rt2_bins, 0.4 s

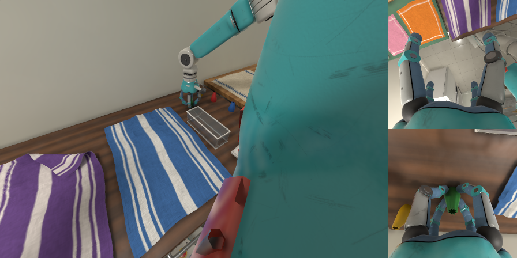R 412 -537 853, 0 1 -100, 91 42 0, 25, tips 0 -19 123, 20 0 123, 0 20 123, -20 0 123. L 406 260 1310, 0 0 -100, 0 -100 0, 126, tips 0 73 123, 73 0 123, 0 -73 123, -73 0 123. Base. Head -60 45. Camera 117 -70 1228, 36 -61 -71, -86 -51 0

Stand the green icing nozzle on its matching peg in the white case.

0 128 129 130 128 128 128 233 128 128 128 128 128 128 128 129 129 128 128 128 128 128 128 128 128 128 0 128 128 128 128 128 128 128 128 128 128 128 128 128 128 128 128 128
